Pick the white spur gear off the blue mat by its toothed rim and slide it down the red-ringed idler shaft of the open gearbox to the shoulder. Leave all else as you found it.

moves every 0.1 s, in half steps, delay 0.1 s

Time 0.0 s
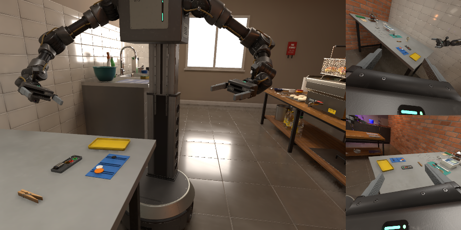C516 R373537440576517437447460425110e332478535 L545524431415512448447487584110e614476521

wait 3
R500498500e497502503 L500498500e502502501
Re493504504 Le505504503
Re491506505 Le507506502
Re489506505 Le507508502
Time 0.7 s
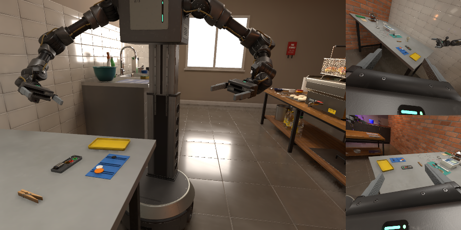C516 R373536440576517437447460425110e331478535 L545524431415512448447487584110e614476522

Re489508505 Le507508504
Re488508508 Le507510504
Re488510508 Le507512504
Re486512508 Le510512506
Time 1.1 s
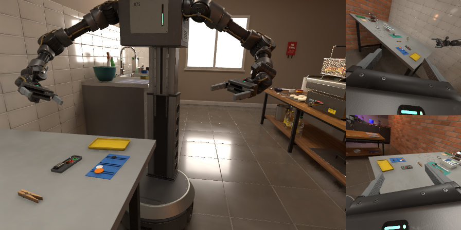C516 R373536440576517437447460425110e329480536 L545524431415512448447487584110e615478522

Re486512508 Le510514506
Re484514511 L500498500e512514505
R500498500e484516511 Le510516506
Re484516511 Le512518505
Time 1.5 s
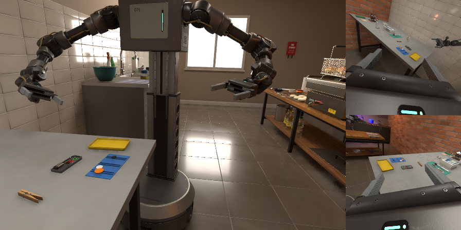C516 R373536440576517437447460425110e326482538 L545524431415512448447487584110e617480523

Re484518511 Le510518506
Re486518510 Le510520506
Re486518510 Le510520506
Re486520510 Le508522506
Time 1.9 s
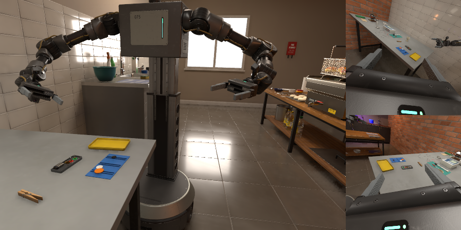C516 R373536440576517437447460425110e323486540 L545524431415512448447487584110e620484524

Re486520510 Le508522508
Re488522510 Le508524508
Re489522511 Le507526509
Re490522509 Le507526509
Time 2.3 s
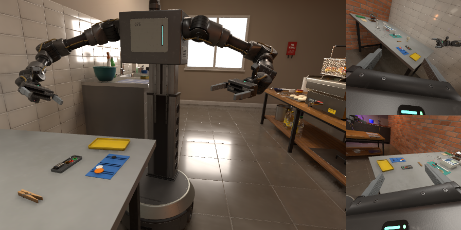C516 R373536440576517437447460425110e321490542 L545524431415512448447487584110e621488525

Re490522509 Le506528507
Re490524509 Le504530507
Re492524508 Le504532507
Re492524508 Le504532507
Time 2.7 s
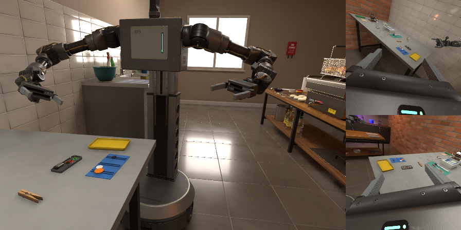C516 R373536440576517437447460425110e319494544 L545524431415512448447487584110e623494527

Re492524508 Le504534507
Re492526508 Le502536508
Re494524508 Le502536508
Re494524508 Le502534506
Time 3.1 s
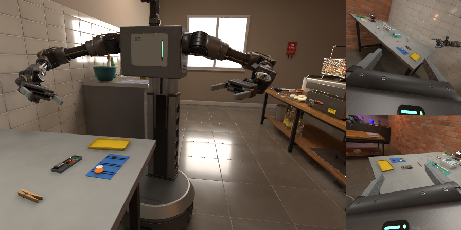C516 R373536440576517437447460425110e317499546 L545524431415512448447487584110e623500529

R500500500e495524505 Le501534504
Re495524505 Le503534503
Re495524505 L500500500e503536503
Re495526505 Le502536501
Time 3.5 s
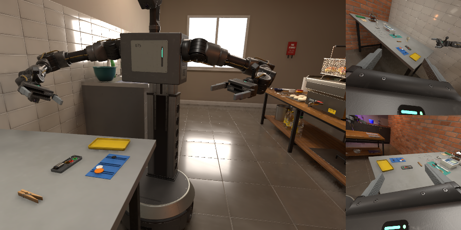C516 R373536440576517437447460425110e316504547 L545524431415512448447487584110e624507530

R500500500e495526505 Le502536501
Re497522505 Le502530499
Re497518503 Le500524500
R500500500e499514502 Le500520500
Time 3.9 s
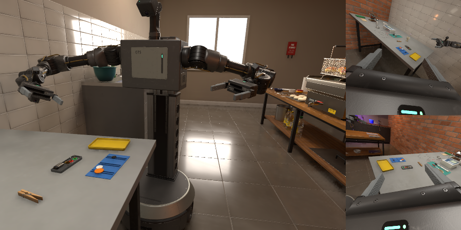C516 R373536440576517437447460425110e315509549 L545524431415512448447487584110e624514530

Re499514502 L500502500e500518500
Re499512502 Le502516499
R500502500 L500502500
hold
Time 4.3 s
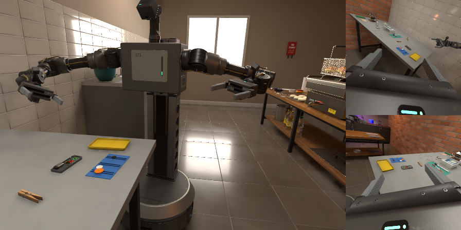C516 R373536440576517437447460425110e315512549 L545524431415512448447487584110e624518530

Re500504500 Le500506500
hold
hold
hold
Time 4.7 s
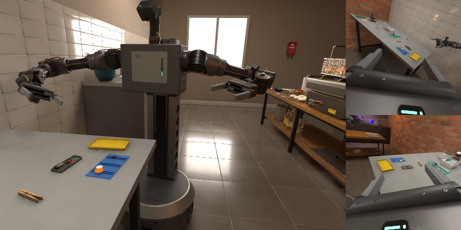C516 R373536440576517437447460425110e315512549 L545524431415512448447487584110e624519530

hold
hold
Le494526500
Le487550499
Le482562497
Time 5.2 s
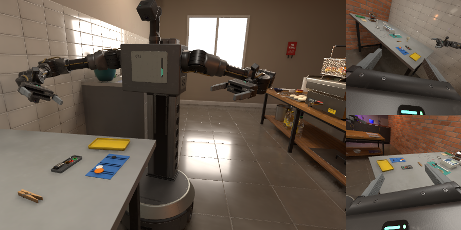C516 R373537440576517437447460425110e315512549 L545524431415512448447487584110e624520529

Le481558491
Le478562488
Le477562484
Le474560480
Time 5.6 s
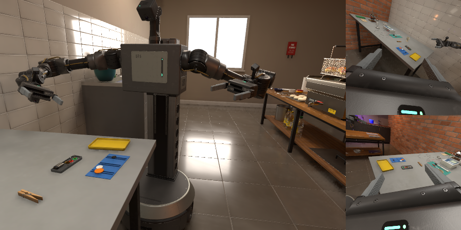C516 R373537440576517437447460425110e315512549 L545524431415511448447487584110e620533528

Le473558477
Le470556473
Le466558468
Le465554464
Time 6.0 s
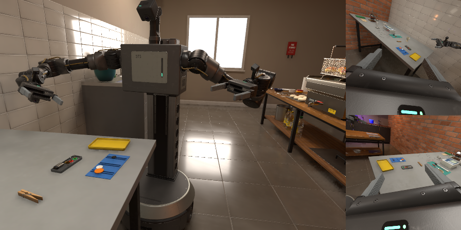C516 R373536440576517437447460425110e315513549 L545524431415511448447487584110e614545524

Le464550460
Le463546458
Le460544455
Le459540451
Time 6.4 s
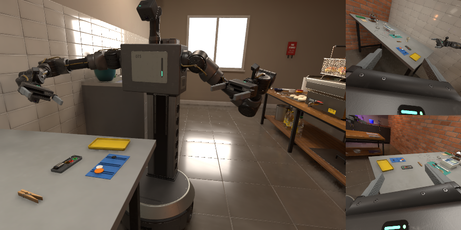C516 R373537440576517437447460425110e315512549 L545524431415511448447487584110e607555516

Le458536447
Le460530447
L495500495502498499460e468520453
L476500482507492496460e480506458
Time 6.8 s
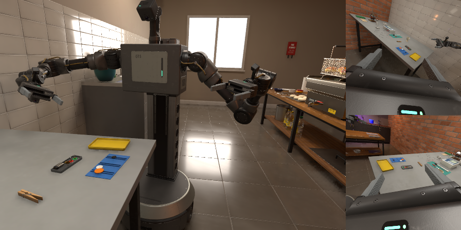C516 R373537440576517437447460425110e315512549 L545524431415511448447487584110e598563506

L453502465512486492460e491494455
L428504450520480488460e499478438
L409508442523474487460e500464417
L399508443525470487460e501444400
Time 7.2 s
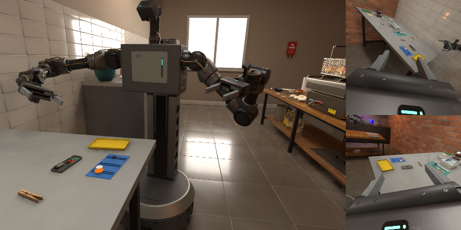C516 R373537440576517437447460425110e315513549 L535525424422522441438482576066e595562496

L399510450525470487471e499428386
L412508460522474490500e496416391
L427506471516480491500e498410405
L435508477514482492500e499400413
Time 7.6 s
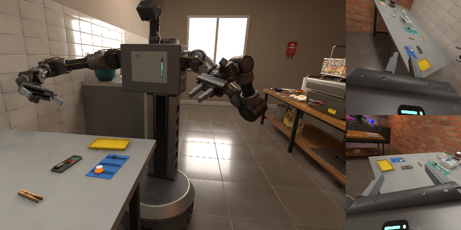C516 R373537440576517437447460425110e315512549 L516527414436538433423477560030e595549475

L442508479514484492500e493394417
L445508482515484494500e486390421
L448508484515486494500e477386425
L448510485515486494500e465380429
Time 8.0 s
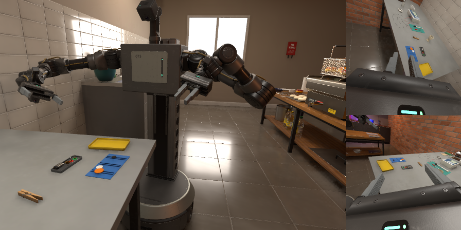C516 R373537440576517437447460425110e315512549 L504528410446547430416476549030e592529458

L448510484513486494500e453376434
L446510484512486492500e437374437
L446512484514486492500e426382442
L444512485516484491500e408388447
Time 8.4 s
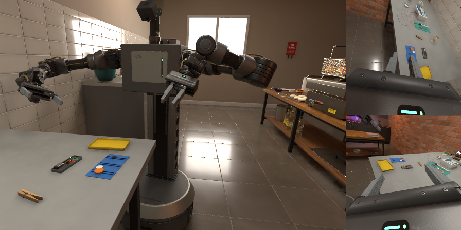C516 R373537440576517437447460425110e315513549 L493530407455555430411476538030e583505445

L428516481518480491500e378384449
L410520475521476488500e344382454
L397526473525472485500e322392467
L395528473527470484500e321408486
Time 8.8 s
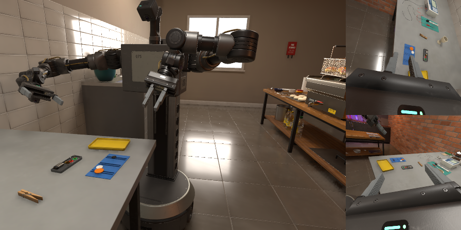C516 R373537440576517437447460425110e315513549 L478534402469567432405479522030e560483435

L395534475527470486500e324422504
L399538474525472487500e329442519
L401546474525472487500e328464530
L405552473525472487500e331496535
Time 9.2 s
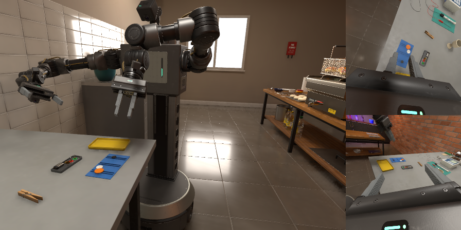C516 R373537440576517437447460425110e315513549 L457541397490580441401487498030e525467435

L417560469524474489500e347534531
L434570471524476489500e364560532
L460568476521480492500e392558530
L483554482515486494500
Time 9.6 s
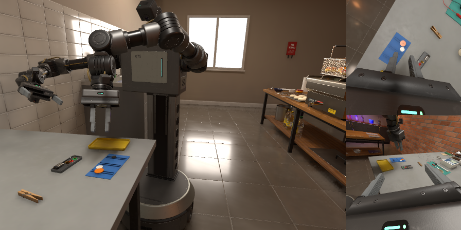C516 R373537440576517437446460425110e315512549 L442552390507589455402497478030e493470442

L497532490
hold
hold
hold
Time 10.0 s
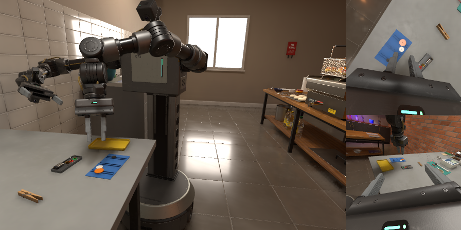C516 R373537440576517437447460425110e315512549 L441558388511591459403500474030e484477445

hold
L502514493504498501500
L508526483507498502500
L513542473509496504500
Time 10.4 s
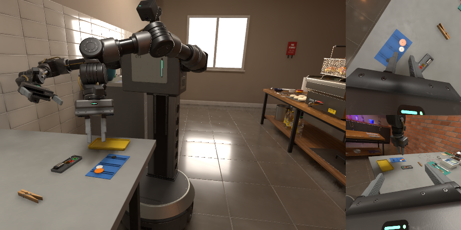C516 R373537440576517437447460425110e315513549 L441559388511591461404500473030e484478445

L515548471512496505500
L512552476514496504500
L509550481511498503500
L506542490509498502500
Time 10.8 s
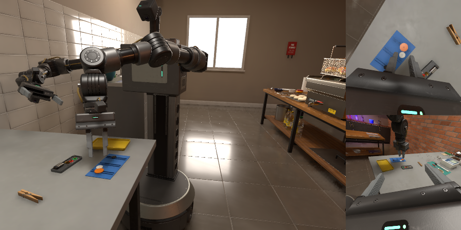C516 R373537440576517437447460425110e315512549 L443569383509595469404500471030e482487444

L502532493505498503500
L501516498
hold
L502498499500500500500
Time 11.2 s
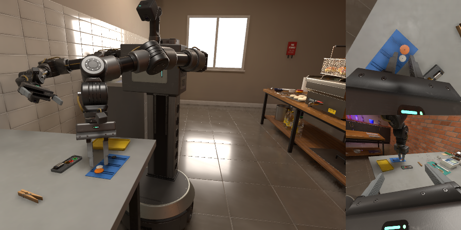C516 R373537440576517437447460425110e315512549 L444574381509596472405500470030e479494445

L500498500
hold
hold
L500502500
L498506501
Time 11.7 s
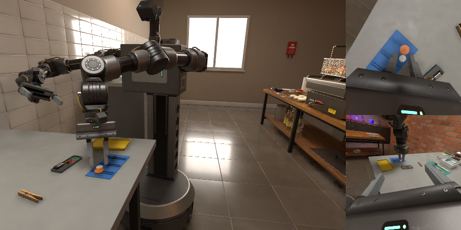C516 R373537440576517437447460425110e315513549 L444574381509596472405500470030e479494445

L498510501
L498512501
L500510500
L501508502
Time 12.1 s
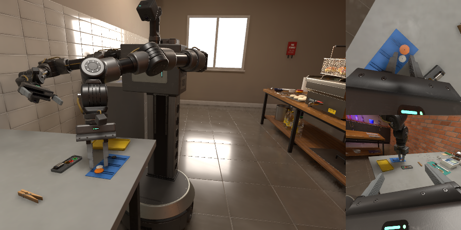C516 R373537440576517437447460425110e315513549 L444576381509596472405500470030e478496446

L500506500
L500500500
hold
hold
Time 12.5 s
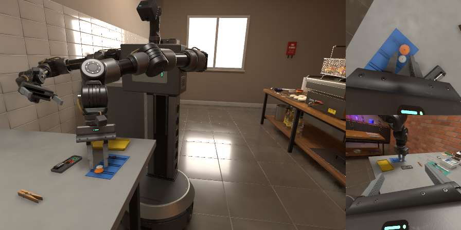C516 R373536440576517437447460425110e315512549 L444576381509596472405500470030e478496446

hold
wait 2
L502500499500500500496
L504500499
hold
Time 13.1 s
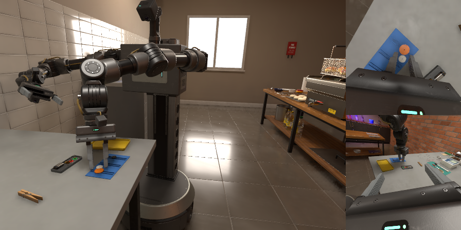C516 R373537440576517437447460425110e315513549 L444576381509596472405500470030e478496446

L502502499
hold
hold
L500500500500500500496
hold
